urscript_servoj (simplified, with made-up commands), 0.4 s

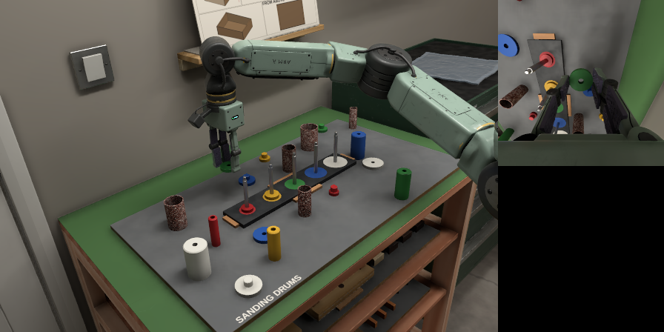R joints 17 109 -85 75 -73 99 -30, 766 224 113, 1 0 -100, 100 0 1, 39. Torso joints 611. Base. Camera 44 733 579, 69 -54 -48, -65 -76 -7
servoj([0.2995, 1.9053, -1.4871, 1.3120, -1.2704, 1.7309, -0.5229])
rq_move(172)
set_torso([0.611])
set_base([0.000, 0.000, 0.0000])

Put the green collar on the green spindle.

servoj([0.5695, 1.9565, -1.3587, 1.5654, -1.1794, 1.7724, -0.4968])
rq_move(181)
